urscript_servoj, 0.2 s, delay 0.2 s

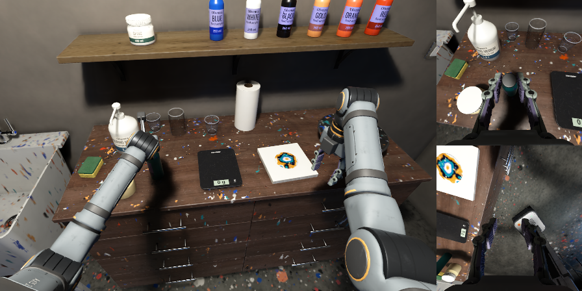R joints 59 -13 50 -7 -109 -130, 648 -97 1125, 0 0 -100, -66 -75 0, 51. L joints 12 31 95 -2 -67 -139, 611 482 1077, 61 48 -63, 60 -80 -3, 29. Torso joints 881. Head 21 42. Camera 134 32 1622, 69 27 -67, 36 -93 0
servoj([1.0261, -0.2279, 0.8661, -0.1280, -1.8985, -2.2712]) # right
rq_move(132) # right
servoj([0.2026, 0.5447, 1.6584, -0.0270, -1.1668, -2.4255]) # left
rq_move(184) # left
set_torso([0.881])
set_head([0.3682, 0.7339])

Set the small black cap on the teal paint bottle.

servoj([1.0270, -0.2281, 0.8640, -0.1279, -1.8973, -2.2708]) # right
servoj([0.2166, 0.5339, 1.6000, -0.0652, -1.0902, -2.4191]) # left
rq_move(196) # left
